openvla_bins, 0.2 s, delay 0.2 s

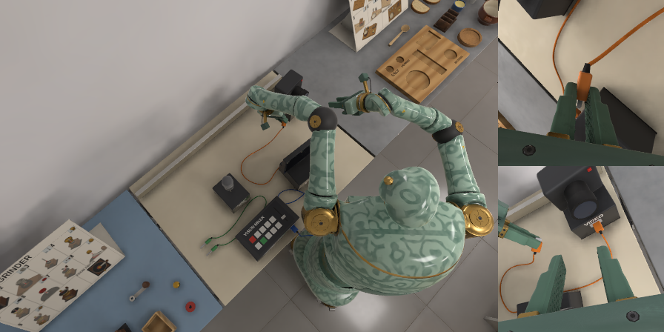R 333 -244 1158, -52 -18 84, 79 -48 39, 35. L 147 -196 1288, 56 28 78, -77 -19 61, 11. Base. Camera 2129, -4 -34 -94

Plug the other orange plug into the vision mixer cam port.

128 128 128 128 128 128 81 145 121 119 123 146 106 0 128 128 128
